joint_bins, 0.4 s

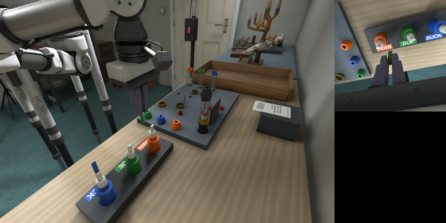R joints 65 107 -76 100 -69 102 -142, 699 -96 189, -4 0 -100, 3 -100 0, 8. Torso joints 541. Camera 947 -325 387, -50 68 -54, 82 57 -4

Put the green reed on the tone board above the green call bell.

142 119 124 121 118 129 104 19 128
